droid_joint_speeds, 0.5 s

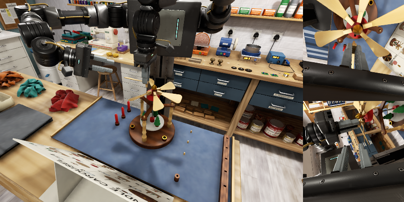R joints 92 56 -96 104 -30 58 -33, 459 -174 345, -33 90 -30, 16 -26 -95, 24. L joints 118 -5 -104 99 -69 25 90, 442 -38 290, 0 0 -100, 97 -25 0, 9. Torso joints 832. Camera 990 40 587, -80 -8 -59, -12 99 3

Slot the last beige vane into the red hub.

[0.00, 0.01, 0.00, 0.00, 0.00, 0.00, 0.00, 0.78, -0.03, 0.04, -0.02, 0.05, 0.00, -0.06, 0.02, 1.00, 0.000]
